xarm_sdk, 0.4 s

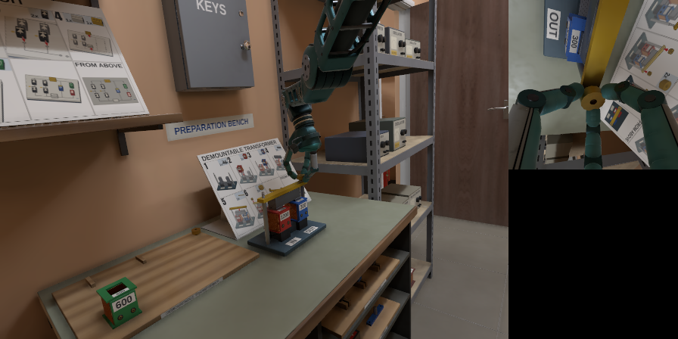R 479 -381 994, 26 -10 -96, 90 -34 28, 24, tips 0 -21 152, 17 10 151, -18 10 152. Base. Camera 30 383 1203, 63 -75 -20, -78 -62 -11
arm.set_servo_cartesian([478.9, -380.6, 994.1, 163.7, 0.3, 69.4])
arm.set_gripper_position(140)
arm.move_thumb(0.0, -21.4, 152.4)
arm.move_index(17.0, 9.8, 151.5)
arm.move_middle(-17.6, 10.2, 152.3)
base.move(0.0, 0.0, 0.0)

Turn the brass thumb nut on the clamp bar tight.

arm.set_servo_cartesian([479.0, -380.3, 995.5, 163.8, -0.2, 13.1])
arm.set_gripper_position(59)
arm.move_thumb(0.0, -10.4, 148.0)
arm.move_index(6.3, 3.6, 146.4)
arm.move_middle(-5.9, 3.3, 146.6)
